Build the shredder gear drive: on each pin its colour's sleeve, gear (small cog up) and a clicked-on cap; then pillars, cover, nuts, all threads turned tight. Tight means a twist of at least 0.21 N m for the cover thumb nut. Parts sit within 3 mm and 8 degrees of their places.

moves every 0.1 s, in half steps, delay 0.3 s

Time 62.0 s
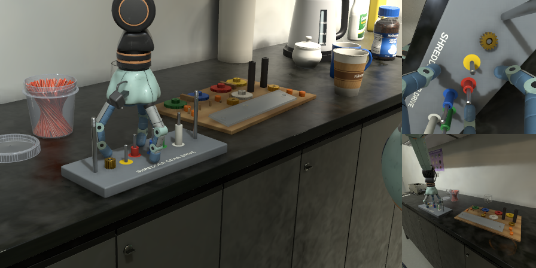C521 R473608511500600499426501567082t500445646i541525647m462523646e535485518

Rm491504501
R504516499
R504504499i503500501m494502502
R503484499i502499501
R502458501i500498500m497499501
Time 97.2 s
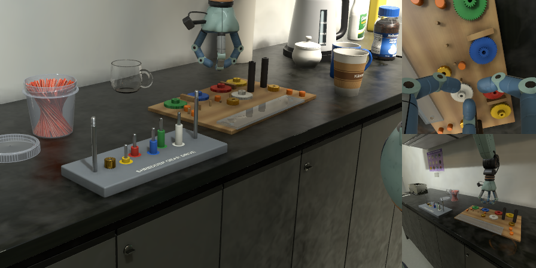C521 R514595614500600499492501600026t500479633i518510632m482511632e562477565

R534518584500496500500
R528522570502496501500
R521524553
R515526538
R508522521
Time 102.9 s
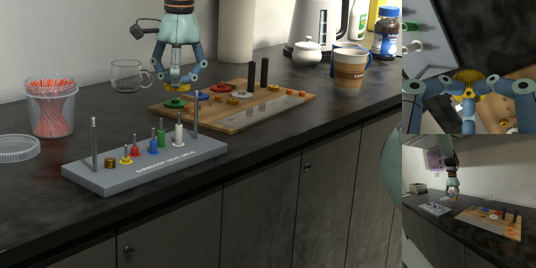C521 R490590552500600501506499600012t500486632i512506632m488507632e553468537

R460504401
R461506404500504500500
R465510411500504500500
R467514420
R474518437497502501500
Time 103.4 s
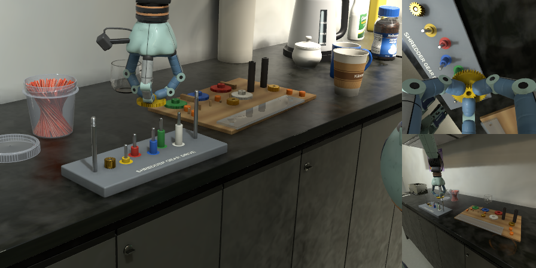C521 R479590525500600500511500599012t500486632i513506632m488507632e546472524

R481522454
R488522471
R494518486
R499510496
R500502500
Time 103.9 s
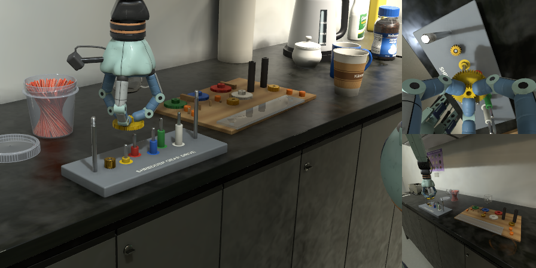C521 R471595505500600500514500599012t500486632i513506632m488507632e539479515

hold
R500500500
Rm504497497
R500504500
R502510501
R502514501
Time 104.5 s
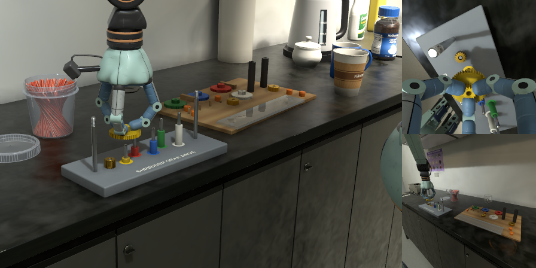C521 R470597503500600500514500599012t500486632i513506632m488507632e538480514

R502516501
R502514501
R500512500
R500510500
R500510500
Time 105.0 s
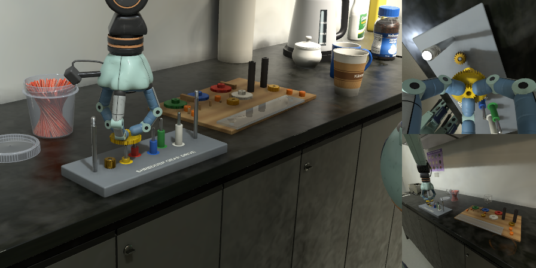C521 R470600503500600500513500599012t500486632i512506632m488506632e537482514

R500512500
R500512500
R500516500
R500520500
R500518500
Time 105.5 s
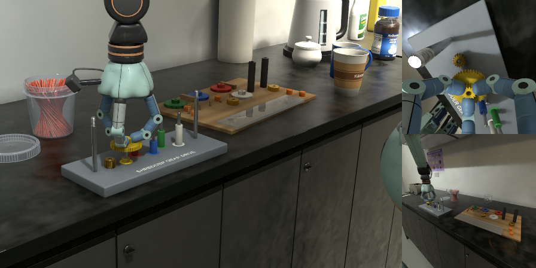C521 R470603503500600500513500599012t500486632i512506632m488506632e536483514

R500514500
R500510500
hold
R500502500
hold
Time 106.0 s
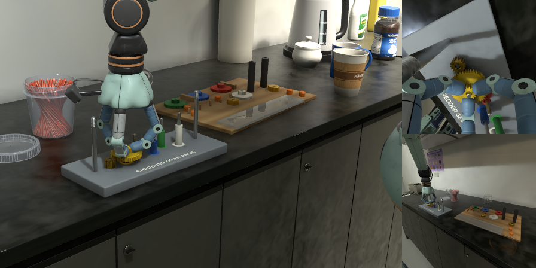C521 R471608503500600500514500599012t500486632i512506632m488506632e535486513

hold
Ri497498498m503498498
Rt500501500i499499500m501499500
Rt500499500i501501500m499501500
Rt500496500i503502500m497502500
Rt500496500i503502500m497502500
hold
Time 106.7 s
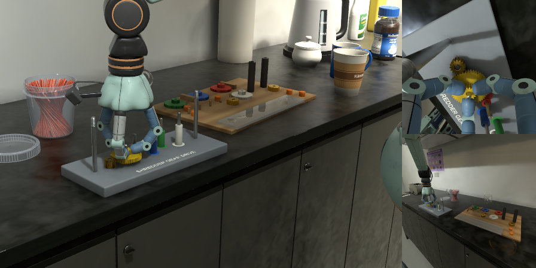C521 R470608503500600500513500599012t500486632i513507632m487506632e534486513

Ri502501500
Rt500498500m498501500
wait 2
R500498500t500499501
R500488500t500500501
R499476502m500500501
R502460507i500500501m500501501
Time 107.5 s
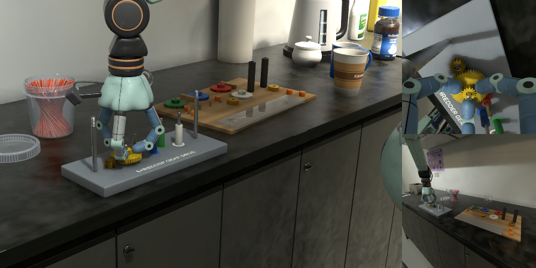C521 R471608503500600500513500599021t500481631i516509631m484508631e534486513

R506448514500498500500i500501501
R518452541500492500500
R528464572500486500500
R535476589501480498500
R536486591503478499500
